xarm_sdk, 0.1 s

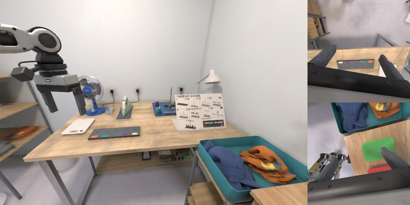R 367 -401 330, 20 6 -98, 26 -97 0, 110. L 401 366 371, 0 0 -100, 0 100 0, 110. Base. Head 10 22. Camera 132 15 532, 91 15 -38, 17 -99 0
right.set_servo_cartesian([366.9, -401.0, 330.0, -179.8, -11.8, 14.8])
right.set_gripper_position(850)
left.set_servo_cartesian([400.7, 366.4, 371.2, -180.0, -0.1, 180.0])
left.set_gripper_position(850)
base.move(0.0, 0.0, 0.0)
head.move(9.5, 22.3)

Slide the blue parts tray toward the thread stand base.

right.set_servo_cartesian([365.9, -401.0, 330.3, -179.8, -11.9, 14.8])
left.set_servo_cartesian([400.0, 366.7, 371.4, -180.0, 0.0, 180.0])
base.move(54.6, 1.6, 1.6)
